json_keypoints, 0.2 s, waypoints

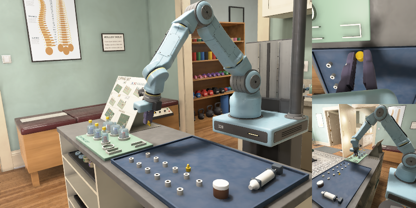R 577 -79 123, 4 -28 -96, -99 -14 0, 14. Base. Camera 1108 763 373, -55 -81 -18, -82 57 -6
{"arm": {"points": [572.2, -46.4, 238.3, 594.1, -77.1, 123.1, 560.8, -81.9, 123.0]}, "base": [0.0, 0.0, 0.000]}

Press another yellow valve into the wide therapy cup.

{"arm": {"points": [575.0, -79.0, 226.0, 596.8, -136.1, 122.2, 577.2, -140.0, 122.1]}, "base": [0.0, -0.1, 0.000]}
